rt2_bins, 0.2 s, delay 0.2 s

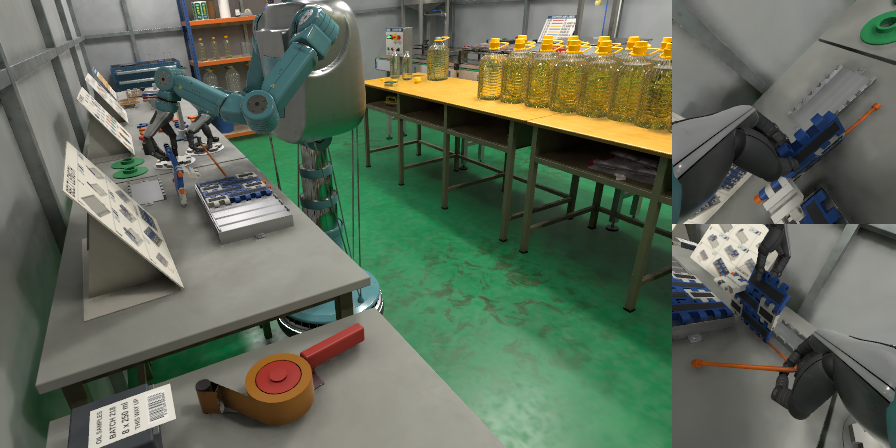R 388 -80 932, -2 30 -95, 95 31 8, 0, tips 18 38 105, 19 51 107, 7 44 66. L 509 112 999, -26 -3 -96, -96 7 26, 11, tips 15 -33 124, 20 -58 126, 3 -59 125. Base. Camera 596 1541 1365, -35 -83 -43, -90 43 -8

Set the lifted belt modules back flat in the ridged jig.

0 129 127 126 127 128 128 254 128 129 128 128 127 128 128 128 127 128 128 128 128 128 128 255 128 128 128 128 128 128 128 128 128 128 128 128
